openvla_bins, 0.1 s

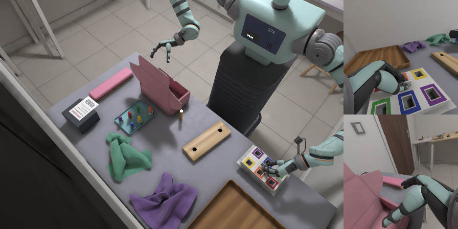R -59 -278 1137, -38 92 6, -83 -37 41, 81, tips 13 -10 103, 18 89 104, 3 90 105. L 390 214 950, -50 6 87, 64 -65 41, 0, tips 12 -32 104, 18 -43 105, 3 -46 105. Base. Camera 988, 3 -51 -86

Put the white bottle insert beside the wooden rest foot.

128 128 128 128 128 128 255 128 128 128 128 128 128 128 128 128 125 121 118 128 125 127 0 128 128 128 128 128 128 128 128 128 128 128 128
